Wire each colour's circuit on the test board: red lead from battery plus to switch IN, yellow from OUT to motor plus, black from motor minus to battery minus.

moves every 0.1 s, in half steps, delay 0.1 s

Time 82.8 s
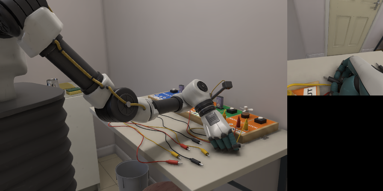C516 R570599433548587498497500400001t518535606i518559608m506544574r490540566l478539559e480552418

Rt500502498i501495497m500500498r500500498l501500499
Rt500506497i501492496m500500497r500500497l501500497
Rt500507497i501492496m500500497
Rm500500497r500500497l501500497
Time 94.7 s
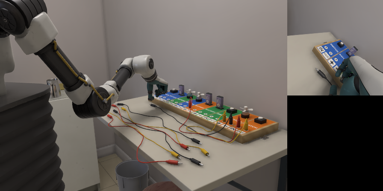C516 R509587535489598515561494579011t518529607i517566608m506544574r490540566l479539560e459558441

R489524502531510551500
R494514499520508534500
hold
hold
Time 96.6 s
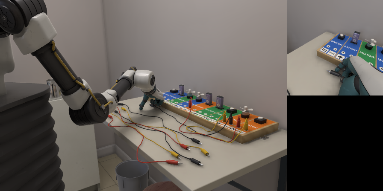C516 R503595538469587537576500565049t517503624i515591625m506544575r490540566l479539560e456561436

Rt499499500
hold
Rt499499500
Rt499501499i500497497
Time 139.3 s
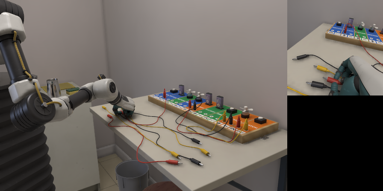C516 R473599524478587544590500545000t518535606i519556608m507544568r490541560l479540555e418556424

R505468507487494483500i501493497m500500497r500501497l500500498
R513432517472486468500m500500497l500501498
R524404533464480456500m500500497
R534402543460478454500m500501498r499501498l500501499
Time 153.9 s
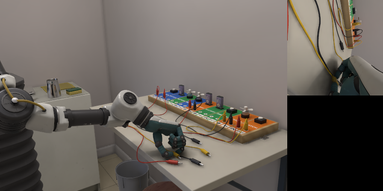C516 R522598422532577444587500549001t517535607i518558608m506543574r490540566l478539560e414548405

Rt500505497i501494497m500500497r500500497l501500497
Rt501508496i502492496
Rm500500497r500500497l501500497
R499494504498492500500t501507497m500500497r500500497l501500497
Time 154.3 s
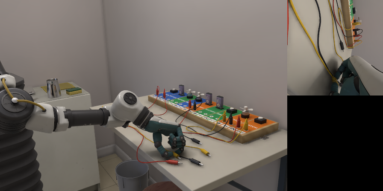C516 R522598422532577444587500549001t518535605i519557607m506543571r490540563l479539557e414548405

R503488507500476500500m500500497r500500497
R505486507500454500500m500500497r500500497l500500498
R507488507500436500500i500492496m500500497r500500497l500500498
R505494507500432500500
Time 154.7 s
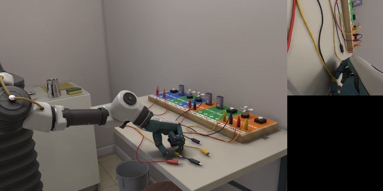C516 R524597423545577454572500570000t518535606i519557608m506543567r491540560l479539554e414542397

R505494507500442498500m500500497r500501498l500501498
R503494505500452498500
R503496505500458500500i501493497m500501498r499501498
R503496505500460500500t500506497i501494497r499501499l500501499
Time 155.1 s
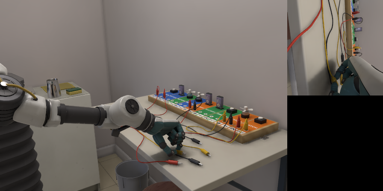C516 R525596425558576472543500590001t518535606i518557608m506543564r490541557l479540552e416534391

R501496504500464500500t500505498i501495497m500501499r499501499
R499496504500468500500i501494497m500501499r500501499l500501499
R499498504500468502500t501506497r500502499
R499498506500468502500t501507497i502493496
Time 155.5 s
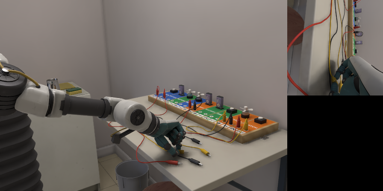C516 R526597425563576484525500597001t518535606i518557608m506545563r490542556l478541551e421527389

R501500506500468502500t501508496i502492496
R502504509502466500500
R502504511502474500500
hold
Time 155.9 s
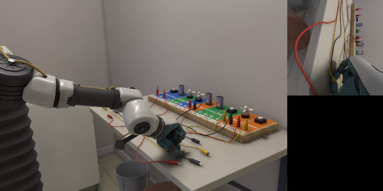C516 R527597426565576498504500600001t518535606i520557608m506545563r490543556l478542551e426526392

hold
hold
hold
hold
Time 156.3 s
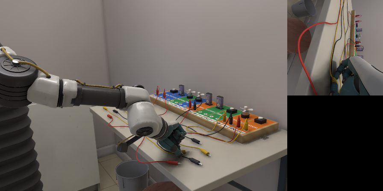C516 R528597427565576500500500600001t517535606i520557608m506545563r490543556l478542551e426526393

R496496501500502500500t501504498i500497497m500499503r500499502l500499501
R496488501504508503500t500497500i499504499m500499506r500499504l501498506
R498478502507518505500t500494502i498508500m500498509r500498509l501498505
R500476502510530510500t499493501i498509500m500499508l500499503
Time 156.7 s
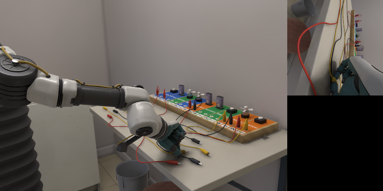C516 R527596427563578499506497600005t518532606i519561607m506543569r490541561l479540555e426524391

R498480502511540514500t500496500i499506500m500500506l500500502
R498482502515544517500i500502500m500500502r500500502
R497484504515546517500m500501501l500500502
R497486504515546517500i500499500
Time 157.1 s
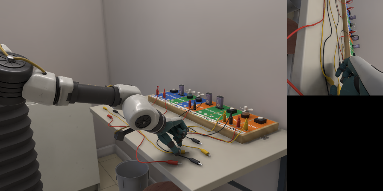C516 R527593426553584490533491594011t518528606i518566608m506543574r490541566l478539557e423524389

R497486504515546519500l500500502
R500484502515546519500
R498486502516552521500l501500501
R498486500519562526500
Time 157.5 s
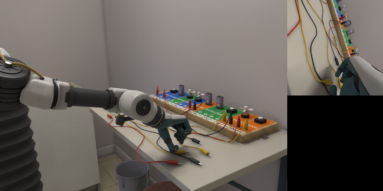C516 R527592426537592485561488578011t518528606i518566608m506544574r490541566l478539559e422527390

R498488500523572531500
R498488500526582534500
R498490500526588534500
R496492499528590532500
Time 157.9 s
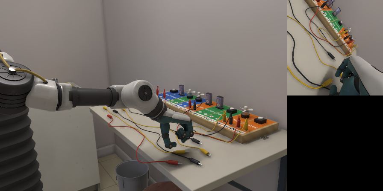C516 R526591426513598487590494543011t518528606i518566608m506544574r490541566l479539559e423532395

R494494499528590526500
R490496498527590509500
R486498499526592493500
R484500501522592480500
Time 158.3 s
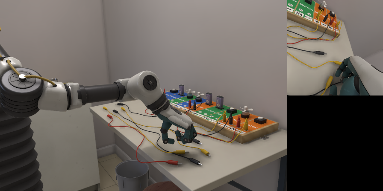C516 R524590426499600506597503477011t518528606i518566608m506544574r490541566l479539559e424537400

R484500501521592474500
R484502501520594471500
R484502501520594471500
R485502503518596471500
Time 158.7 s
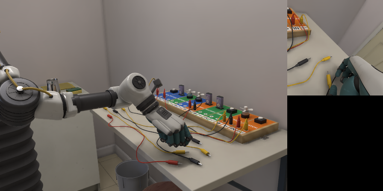C516 R522591426523596513565495425011t518528606i518566608m506544574r490541566l479539559e419546406

R485504503518594471500
R485504505520596471500
R487502506517584473500
R491498504509554483500
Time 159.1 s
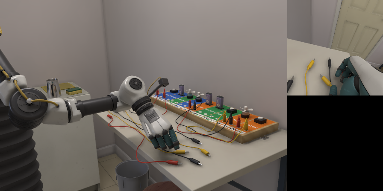C516 R520592426544590505516498401011t518528606i518566608m506544574r490541566l479539559e420553422

R496498501
hold
hold
hold
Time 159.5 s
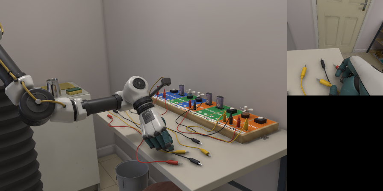C516 R520592426548587499500500400011t518528606i518566608m506544574r490541566l479539559e421553425

hold
R518512501500506498500t500501500i500499500
R534528502502510498500t500504499i500497499m500500499r500500499l500500499
R532534504t500502499i500498499m500499500r500499500l500499500
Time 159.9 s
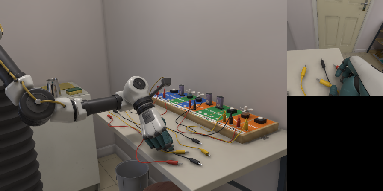C516 R523594426549587499497500400010t518529606i518565607m506544574r490541566l479539559e423553430

R516528503500504500500t500504499i500496499m500500498r500500498l500500499
R502516502t500499500i500499500m500500501r500500501l500500501
Rt500502499i500497499m500500499r500500499l500501499
Rt500499501i500501501m500500502r500500501l500500501
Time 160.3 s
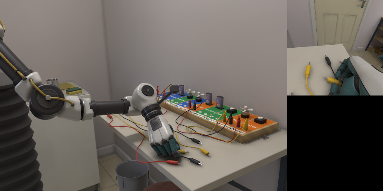C516 R525599427549587498495500400006t518531605i518563607m506543573r490540565l479539559e425552434

hold
R498496500
hold
hold
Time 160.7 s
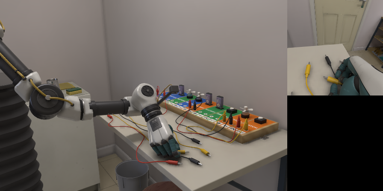C516 R525599427549587498495500400007t518531606i518563607m506543575r490540566l478539559e425552434

R498496498
R499496496i499501501
hold
hold
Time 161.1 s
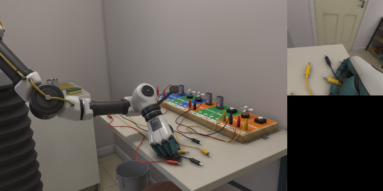C516 R526599426549587498495500400007t518531606i518563608m506543575r490540566l478539559e425552433

hold
hold
R498498502t500505500i501495500
R498500502
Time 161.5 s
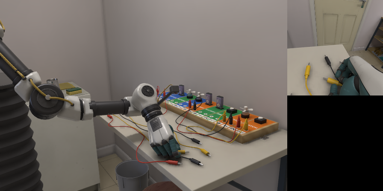C516 R525599426549587498495500400006t518532606i518562608m506543575r490540566l478539559e425552433

Ri501495500
Rt500501500i500495500
Rt500499499i500498499m500500499
Rt500503498i500496498m500500497r500500498l501500498
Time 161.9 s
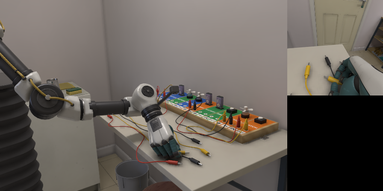C516 R525599426549587498495500400001t518534607i518558608m506543574r490540566l478539559e425552434

Rt500507496i501493496r500500497
R498498502t501507497m500500497l501500497
Rt501507497i501493497m500500497r500500497
Rm500500497r500500497l501500498
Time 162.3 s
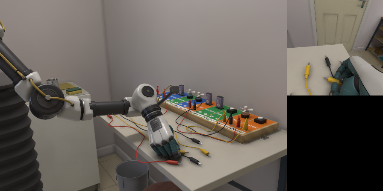C516 R525599426549587498495500400000t518535605i519557607m506543571r490540563l479539557e425552434

Rm500500497r500500497l501500498
Rm500500497r500500497l500500498
R498486502495496503500
R498464502488488510500m500500497r500501497l500500498
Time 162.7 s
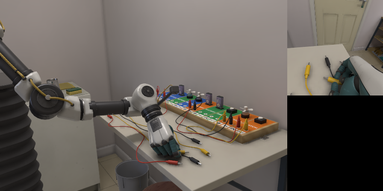C516 R525599426548588497495500400000t518535606i519557607m506543567r490540559l479539554e425552434

R501438506481480517500m500500497l500501498
R502420513476478518500
R503412519476478518500t501506497i501494497m500501498r499501499l500501499
R502408523476478518500r499501499l500501499
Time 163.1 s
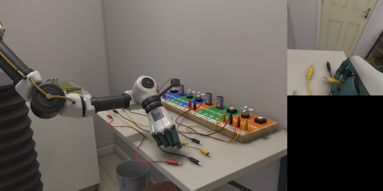C516 R525588428540591492508488401000t518535606i519557607m506543564r491541557l479540552e427550434

R503424519481482515500
R500456512490490508500
R497484504497496504500m500501500r500501499l500501499
hold
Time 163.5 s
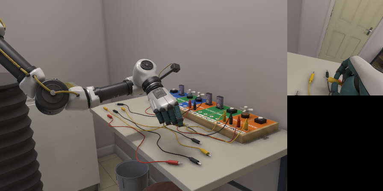C516 R526577430533593486519479404000t518535606i519557608m506544563r490542557l478541551e429549435

hold
hold
hold
R498498502
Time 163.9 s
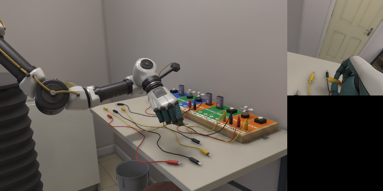C516 R526577430533593486520479404001t518535606i519557608m506545563r490542556l478542551e429549435

R497498504
hold
hold
hold
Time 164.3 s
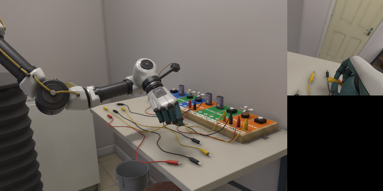C516 R526577431533593486519479404001t518535606i519557608m506545563r490542556l478542551e429549435

B500500504
B502499514
B504499529
B506498544
B507498557
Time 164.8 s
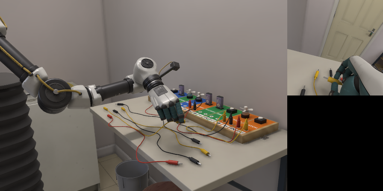C516 R529577441534593488525479405001t518535606i519557608m506545563r490542556l478542551e433549442

B509497567
B509497573
B510497577
B509498575
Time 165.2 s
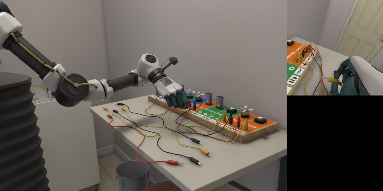C516 R536577479535593495542479412001t518535606i519557608m506545563r490542556l478542551e442549463

B509498571
B508498564
B507498552
B505498538
